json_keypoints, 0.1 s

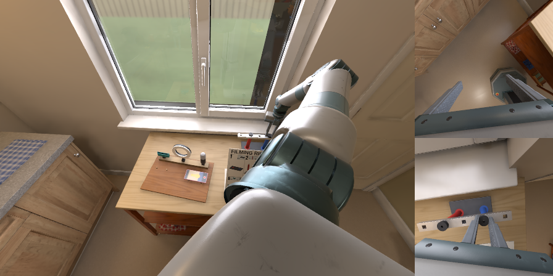R 224 -873 953, 0 0 -100, -95 -31 0, 27. L 463 331 1058, 0 0 -100, 0 -100 0, 128. Base. Head -51 47. Camera 104 -65 1673, 43 -53 -73, -78 -63 0
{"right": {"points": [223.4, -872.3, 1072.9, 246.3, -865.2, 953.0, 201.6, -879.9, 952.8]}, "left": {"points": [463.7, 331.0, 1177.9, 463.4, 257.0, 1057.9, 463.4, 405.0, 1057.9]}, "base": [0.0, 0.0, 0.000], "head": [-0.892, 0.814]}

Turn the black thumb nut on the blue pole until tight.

{"right": {"points": [223.8, -871.4, 1072.5, 233.4, -875.1, 952.5, 214.5, -868.5, 952.5]}, "left": {"points": [463.5, 331.2, 1178.0, 463.3, 257.1, 1058.1, 463.3, 405.1, 1057.9]}, "head": [-0.890, 0.814]}
